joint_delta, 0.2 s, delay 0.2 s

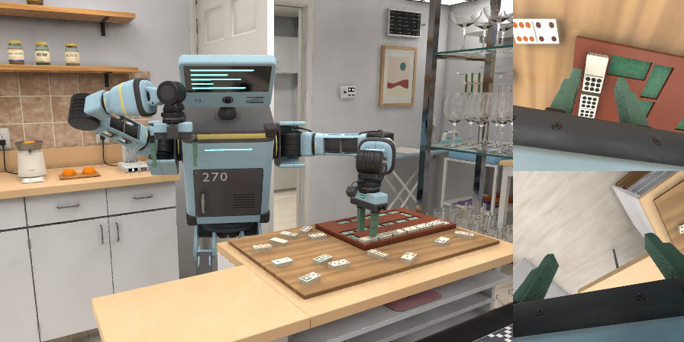R joints 148 42 -92 114 -60 98 -107, 396 -172 263, 0 0 -100, 0 100 0, 110. L joints 120 65 -97 98 92 -88 144, 501 400 60, 0 0 -100, -94 -35 0, 43. Torso joints 417. Base. Camera 1668 -57 470, -98 10 -18, 11 99 -1

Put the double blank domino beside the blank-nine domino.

R501500500499500501500500 L519428495592513500424500 B500500500
